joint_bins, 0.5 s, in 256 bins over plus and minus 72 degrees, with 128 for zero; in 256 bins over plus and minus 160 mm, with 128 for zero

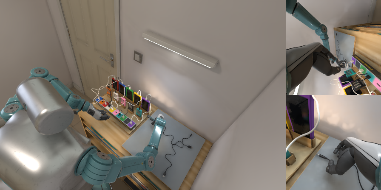R joints 45 29 -28 64 44 -49 28, 650 -281 831, 9 39 -91, 97 -23 0, 16, tips 17 25 106, 17 69 107, 6 44 74. L joints 96 40 -104 138 26 -38 0, 391 -12 1023, 73 -29 -62, 37 93 0, 16, tips 15 -25 124, 15 -68 126, 7 -43 74. Torso joints 318. Base. Camera -62 -441 1843, 65 27 -71, 46 -88 9

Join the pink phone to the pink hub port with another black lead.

129 121 125 122 126 133 125 0 129 140 124 130 116 123 128 128 125 128 128 128 128 128 128 128 43 128 128 128 128 128 128 128 128 128 128 128 128 128
